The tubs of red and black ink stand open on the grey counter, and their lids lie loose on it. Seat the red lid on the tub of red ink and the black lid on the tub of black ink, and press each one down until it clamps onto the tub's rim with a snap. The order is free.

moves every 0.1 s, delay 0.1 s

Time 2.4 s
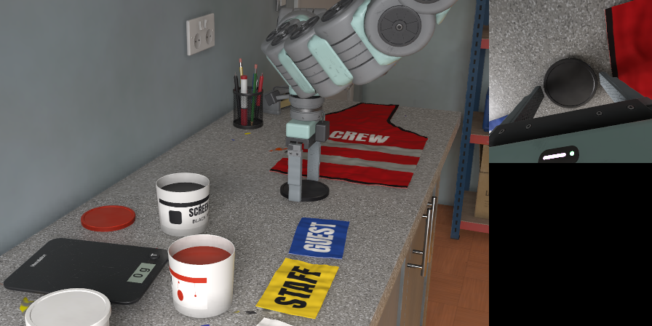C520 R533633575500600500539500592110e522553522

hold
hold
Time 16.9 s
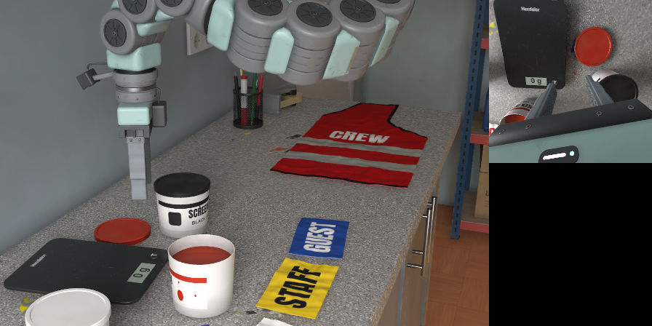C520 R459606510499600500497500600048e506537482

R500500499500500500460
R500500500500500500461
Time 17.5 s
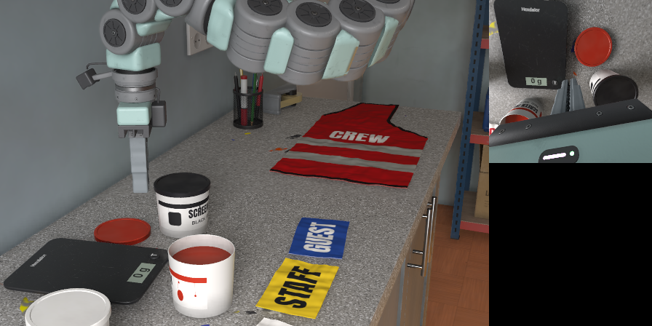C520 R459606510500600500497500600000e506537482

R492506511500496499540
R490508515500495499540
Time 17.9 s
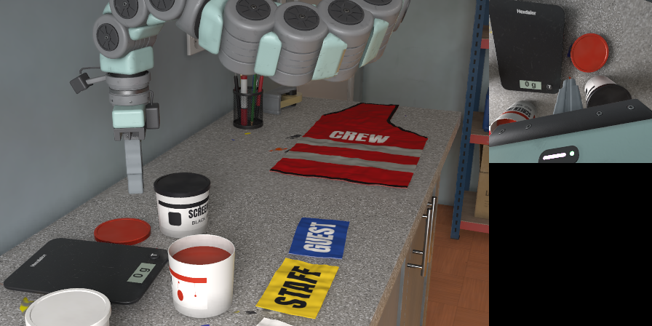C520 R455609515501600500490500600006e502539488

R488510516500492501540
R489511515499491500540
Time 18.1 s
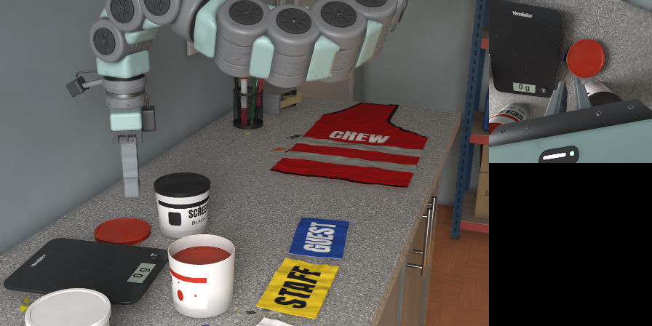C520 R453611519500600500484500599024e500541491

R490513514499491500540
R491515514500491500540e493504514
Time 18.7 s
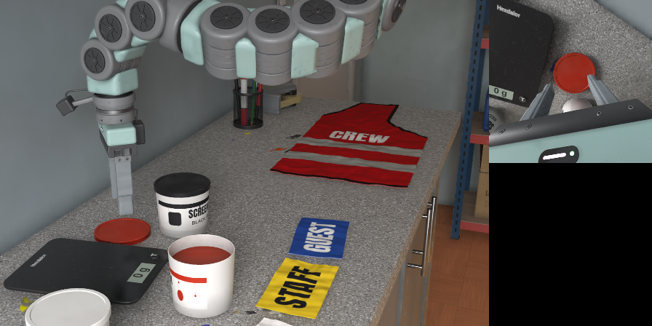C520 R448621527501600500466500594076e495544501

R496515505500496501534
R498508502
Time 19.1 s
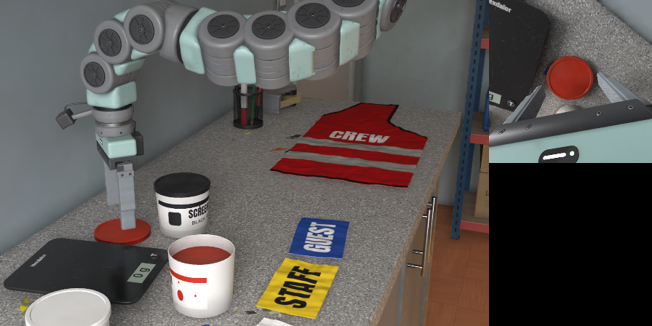C520 R447625528500600500463500593110e495547503

R500500500
R500501500
R500505500
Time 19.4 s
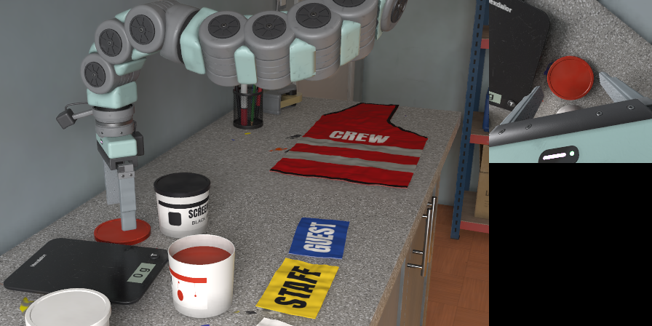C520 R447625528500600500463500593110e495547503

R500509500
R500514500
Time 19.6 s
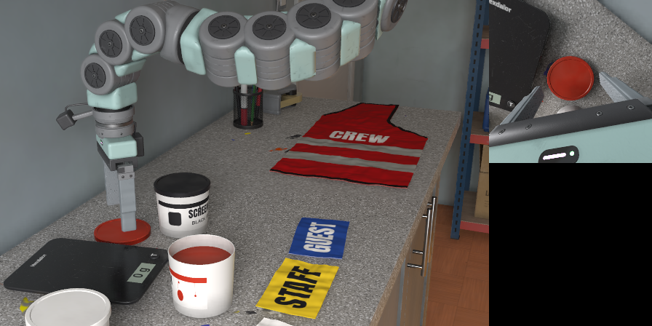C520 R447627528500600500463500593110e495548503

R500517500
R500515500
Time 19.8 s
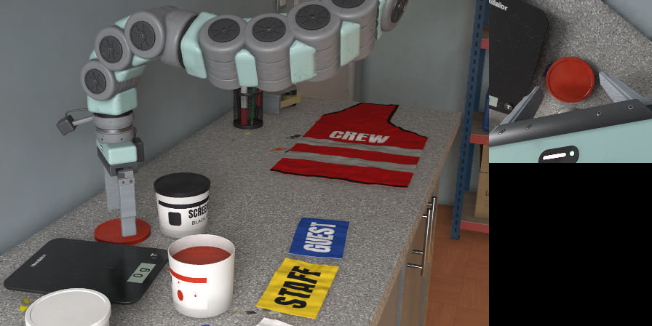C520 R447630528500600500463500593110e496550505

R500511501
hold
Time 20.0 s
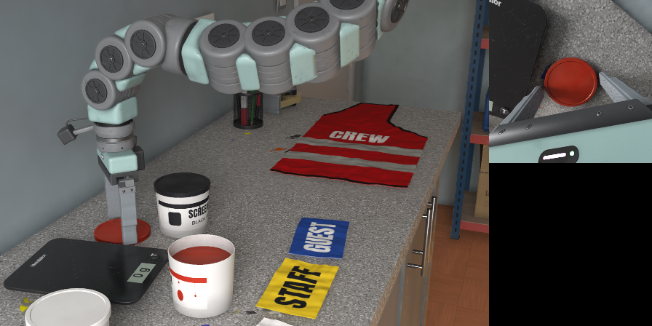C520 R447633528500600500463500593110e496550505

hold
hold
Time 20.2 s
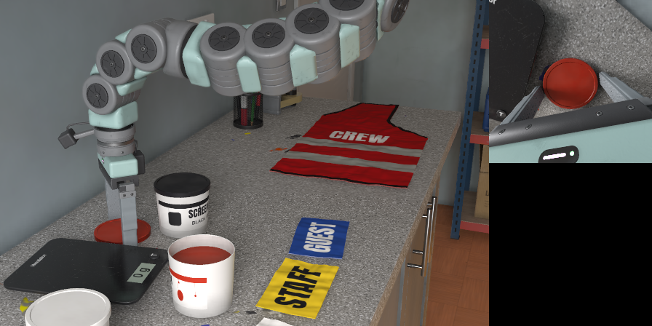C520 R447634528500600500463500593110e496551505

hold
R500501500500500500460
R500501500500500500460
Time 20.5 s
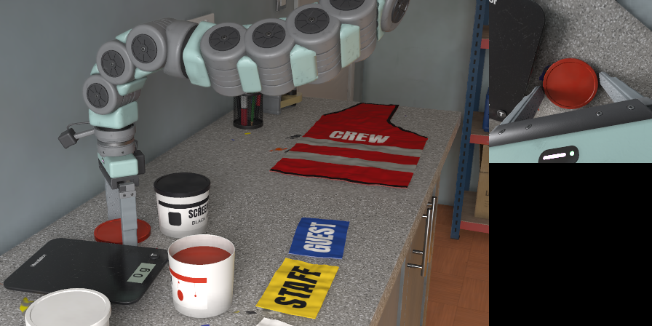C520 R447634528500600500463500593110e496551505

R500500500500500500460
hold
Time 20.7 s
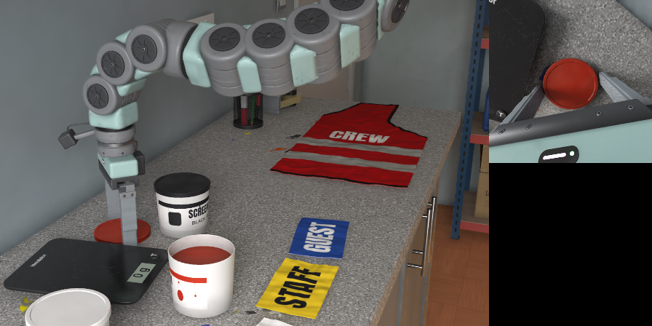C520 R447634528500600500463500593110e496551505

R500500500500500500460
R500500500500500500490
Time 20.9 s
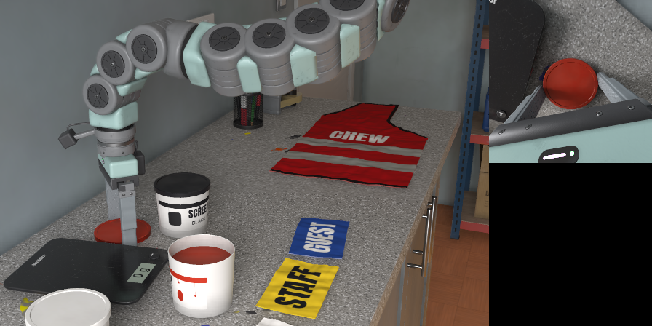C520 R447634528500600500463500593101e496551505

R500499500500500500490
R500493498500500500490
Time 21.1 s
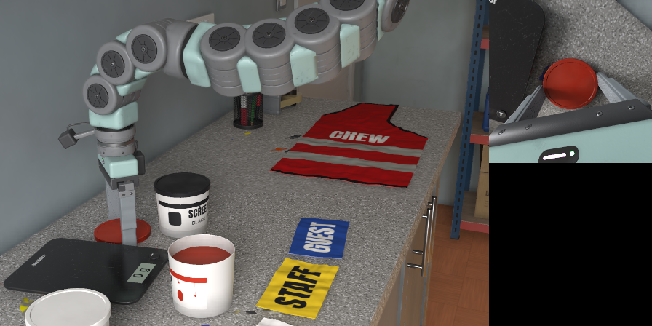C520 R447634528500600500463500593100e496551505

R500486496
R499476493
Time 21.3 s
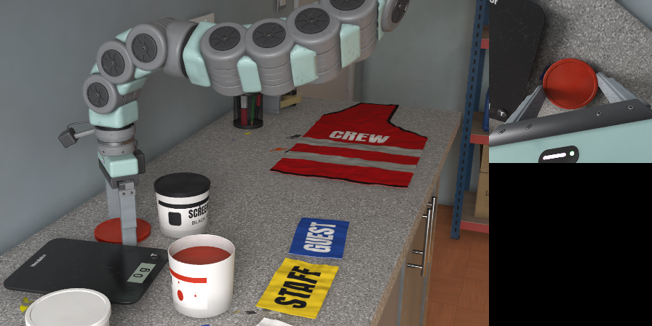C520 R447632527500600500463500593100e496550504

R500467492
R502459487
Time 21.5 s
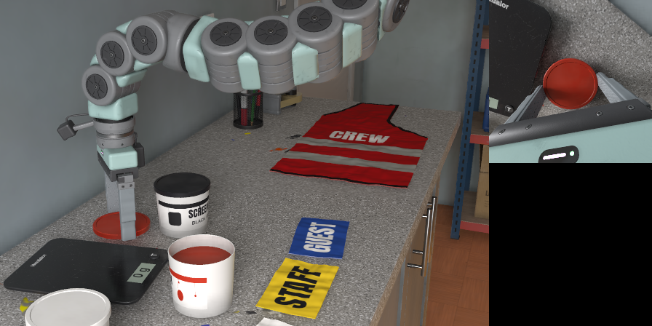C520 R447628526499600500463500593100e496548503

R505456482e500472477
R512461474
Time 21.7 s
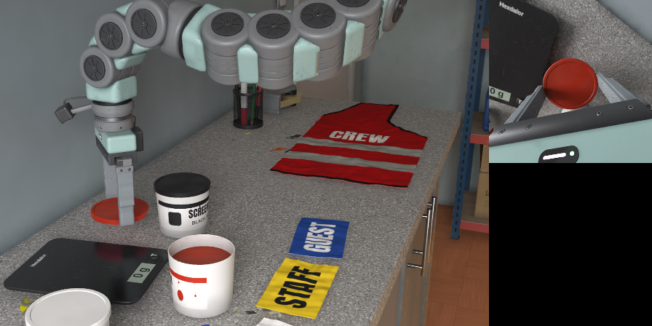C520 R447617523499600500463499593100e496541496

R520470467
R528482462e524495465
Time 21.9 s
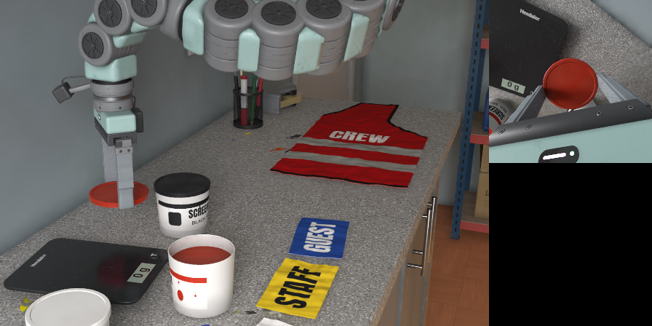C520 R448611519499600500463500593100e497538493

R532492460e530501466
R534498459
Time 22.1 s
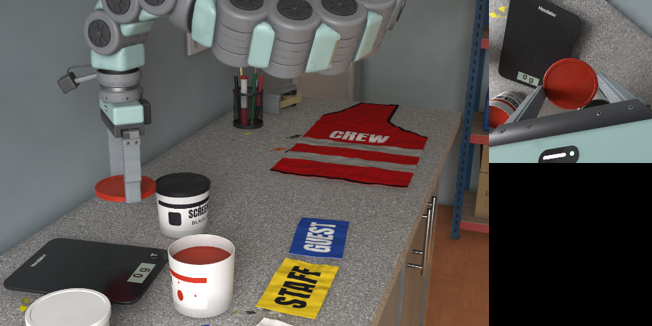C520 R454606511499600500463500593100e502536485

R533500458
R534501459e537501473
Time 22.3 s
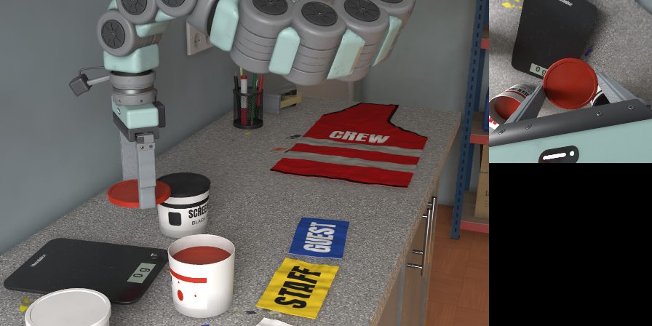C520 R460605502499600500463500593100e509536478

R533501460e538504477
R532501460
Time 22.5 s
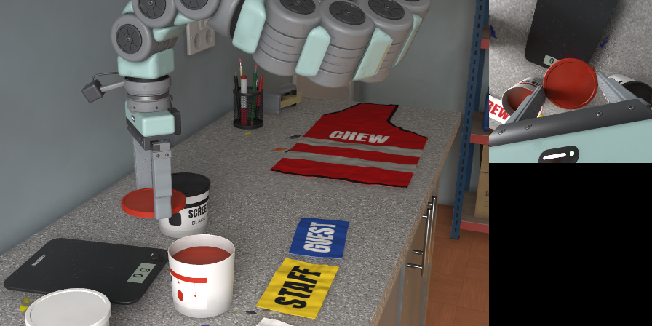C520 R467606493500600500463500593100e517536471

R531501461
R529502464e533502485
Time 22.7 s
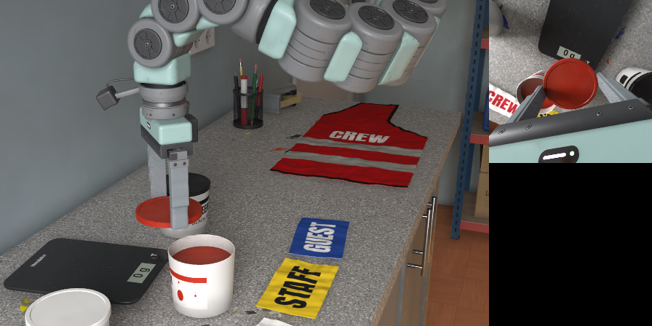C520 R474606485500600500463500593100e525536466

R525504469e528506490
R519505477
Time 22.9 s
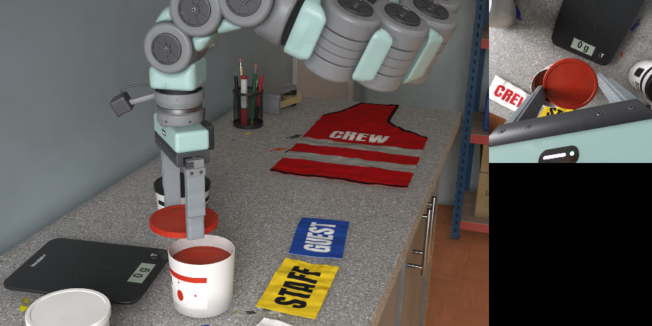C520 R480606477500600500463500593100e533536463

R512504484
R506503492
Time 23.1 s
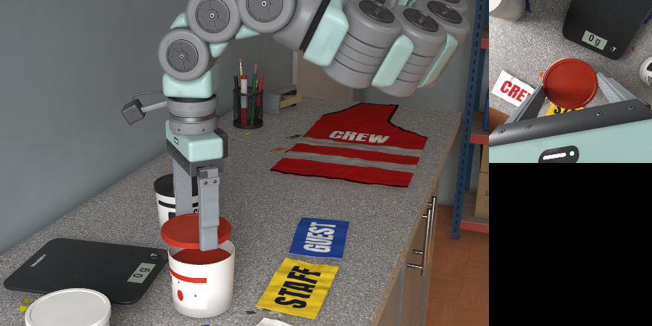C520 R484607471500600500463500593100e538537461

hold
hold
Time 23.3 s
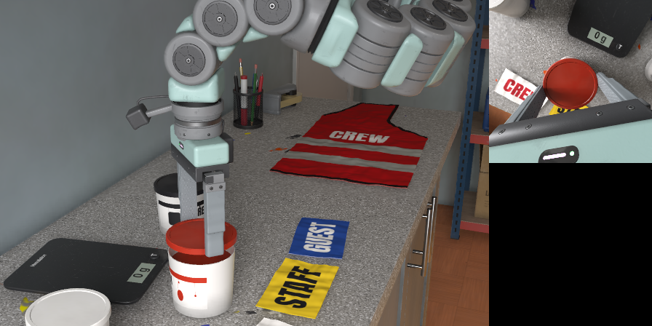C520 R486608469500600500463500593100e539537460

hold
R499504501497500498500
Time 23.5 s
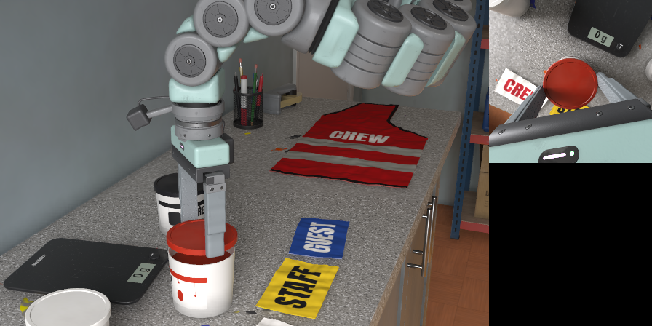C520 R486608469500600500463500593100e539537460

R498507502494500497500
R498507502493500497500
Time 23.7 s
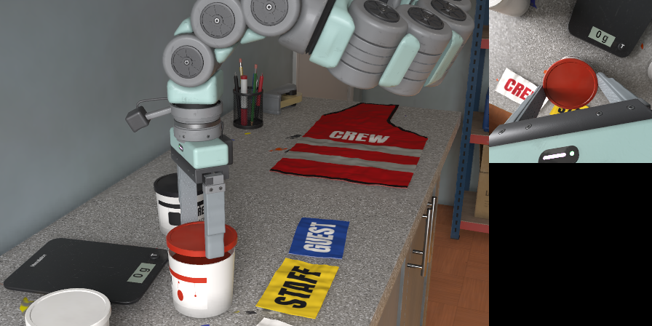C520 R485609469502600497463503593100e538537461

R499506500493500498500
hold
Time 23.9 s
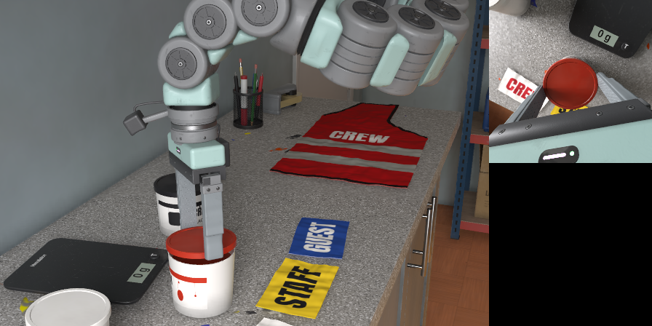C520 R485611470504600492463509593100e536538463

R500502499e499505503
R501501496e501505501
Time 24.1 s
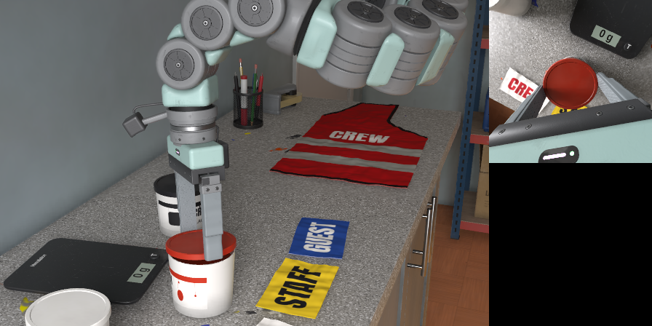C520 R485611470504599490463511592100e535538464

R502500496501500500500e503503499
R502501496503500501500e506504497
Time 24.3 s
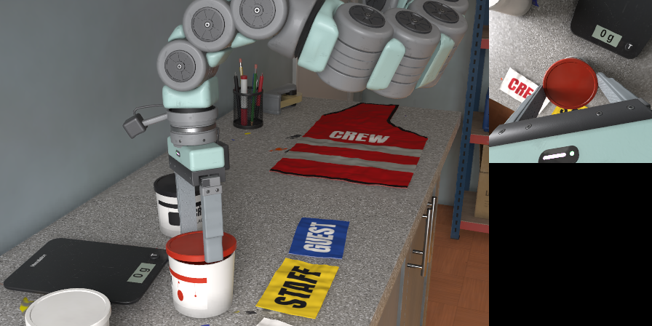C520 R485611469504599490463510593100e535539464

R501503497505500502500e509506497
R500504498506500503500
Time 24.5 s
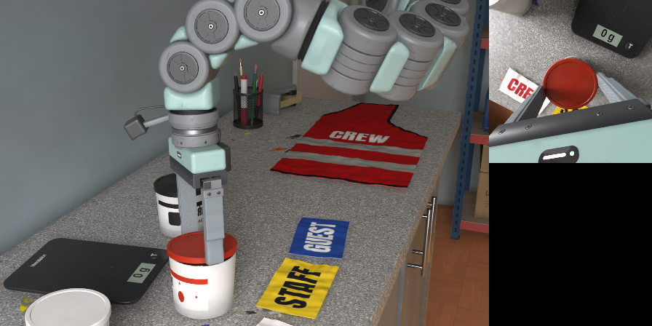C520 R486612468502600495463506593100e537541463

R500504498505500503500
R500504499503500502500
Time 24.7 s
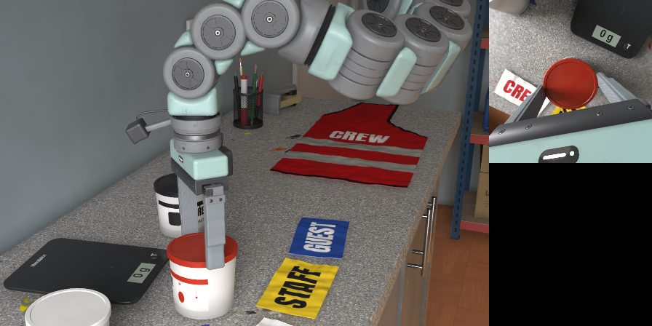C520 R486613468500600499463501593100e539542463

R501505500
R501507501
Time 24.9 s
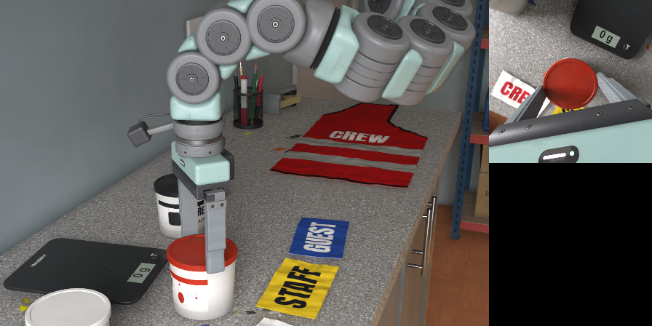C520 R486614468500600500463500593100e540542462

R502509501
R502511501
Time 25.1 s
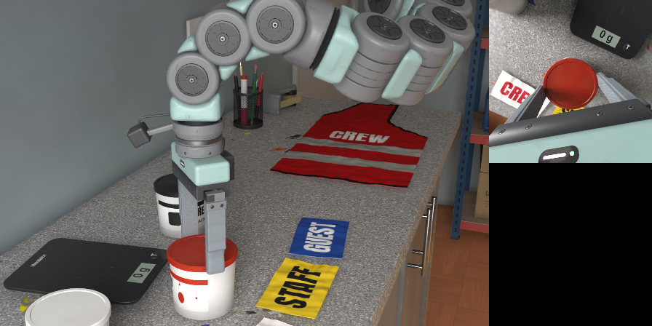C520 R486614468500600500463500593100e540542463

R502513501
hold
hold
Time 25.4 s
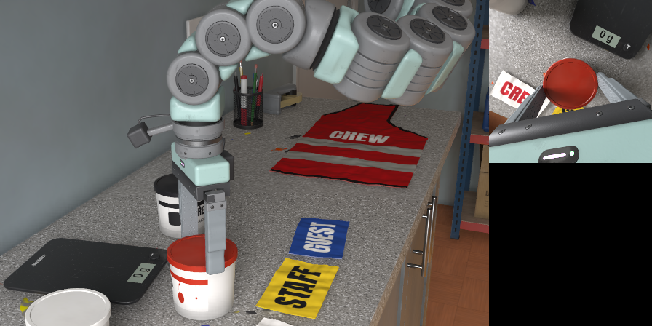C520 R486614468500600500463500593100e540542463

hold
R502508500
R501503500
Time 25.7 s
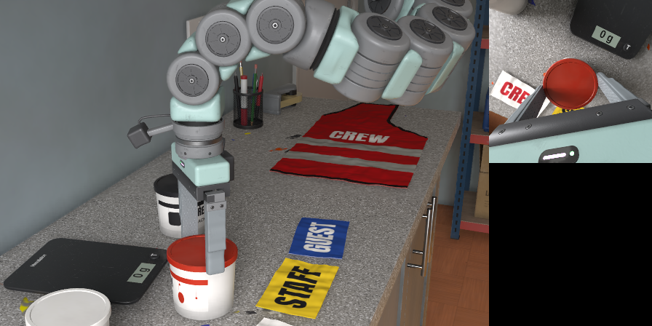C520 R486614468500600500463500593100e540542463

R501501500
R500499500
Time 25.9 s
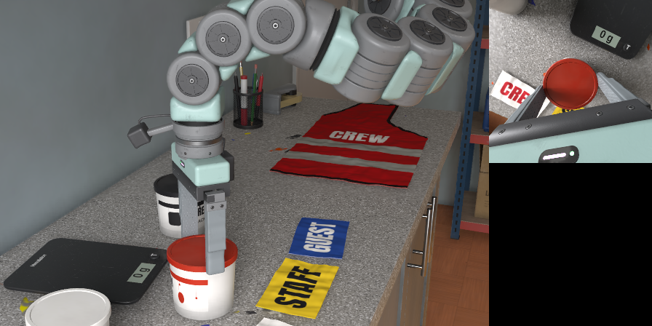C520 R486614468500600500463500593100e540542463

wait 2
R500499500500500500510
R500500500
hold
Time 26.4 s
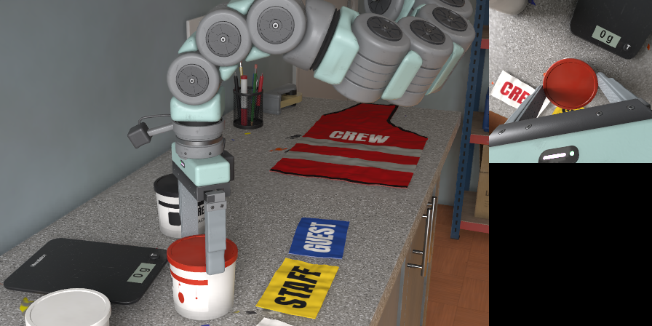C520 R486614468500600500463500593100e540542463

hold
hold
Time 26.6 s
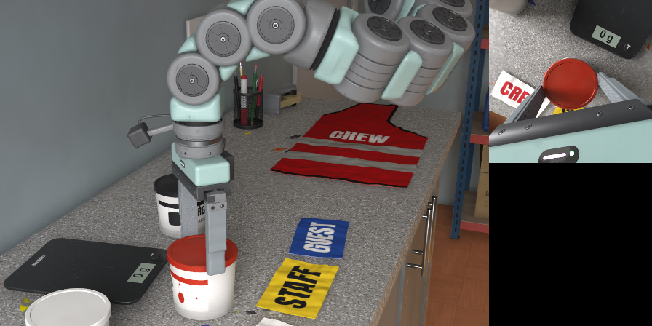C520 R486614468500600500463500593108e540542463

hold
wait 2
R500495500
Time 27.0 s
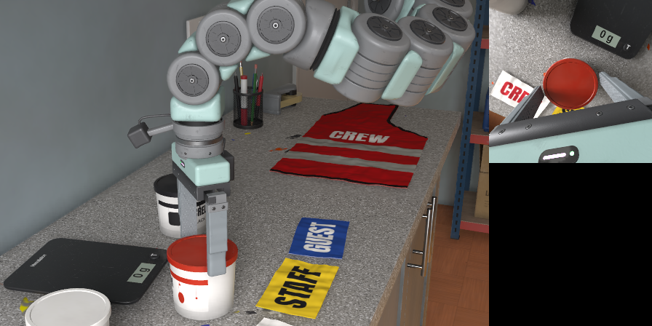C520 R486614468500600500463500593110e540542463

R500488500
R500477499e497487493
